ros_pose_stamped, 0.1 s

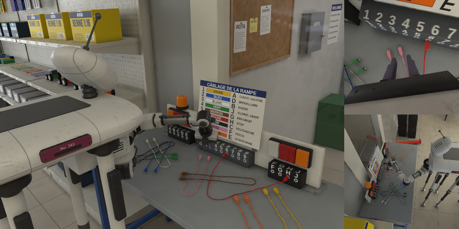R 799 19 91, 37 20 -91, 45 -89 -1, 27. Base. Camera -255 -865 800, 63 69 -35, 72 -69 -6
pose: {position: {x: 0.7988, y: 0.0187, z: 0.0915}, orientation: {x: -0.950, y: -0.224, z: -0.210, w: 0.056}}
gripper: {position: 0.0269}
base: {forward: 0.0000, left: 0.0000, turn_left: 0.000}

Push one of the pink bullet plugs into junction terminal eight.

pose: {position: {x: 0.8019, y: 0.0203, z: 0.0840}, orientation: {x: -0.949, y: -0.229, z: -0.210, w: 0.057}}
